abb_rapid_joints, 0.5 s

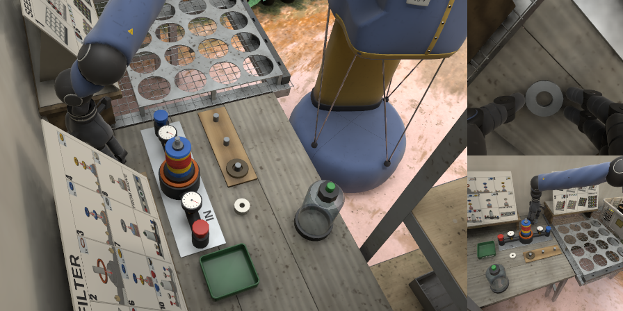R joints -29 126 -15 70 -51 45 34, 604 -967 24, 0 1 -100, 53 85 0, 57, tips 0 -41 176, 15 39 178, -15 39 178. Torso joints 455. Base. Camera 1249 -737 981, -56 9 -82, 7 100 7
MoveAbsJ [-29.5,126.3,-15.1,70.3,-50.9,44.9,34.3], vmax, fine, tool0;
g_MoveTo 57.0;
Set_thumb [0.0,-40.5,176.5];
Set_index [15.2,39.2,177.9];
Set_middle [-15.2,38.8,178.0];
Set_torso [455.2];
Set_base [0.0,0.0,0.0];

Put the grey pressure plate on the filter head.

MoveAbsJ [-29.5,126.2,-15.1,70.3,-50.9,44.9,34.4], vmax, fine, tool0;
g_MoveTo 26.7;
Set_thumb [0.0,-26.8,174.9];
Set_index [15.2,28.4,177.2];
Set_middle [-15.2,26.7,177.1];
Set_base [0.1,0.0,0.0];
